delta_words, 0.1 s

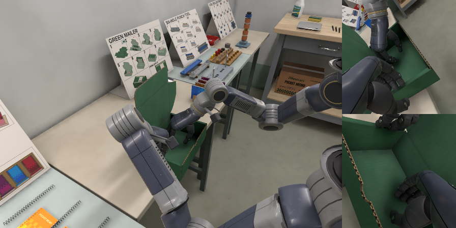R 39 585 629, -2 100 1, -99 -2 -15, 25, tips 14 29 123, 21 70 125, 4 69 125, -13 70 121, -28 72 109. L -37 516 485, -2 100 0, -45 -1 -89, 24, tips 15 -26 124, 21 -65 125, 4 -64 123, -12 -69 122, -27 -71 109. Base. Camera 1402, 0 59 81, 100 0 0

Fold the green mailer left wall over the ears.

R down 10 near 1 tipright 1 open 3t500496501i500499500m500500500r500500500l500500500 L left 2 near 2 tipnear 2 open 30t500509500i500478501m500477504r500491500l500491500 B500500500
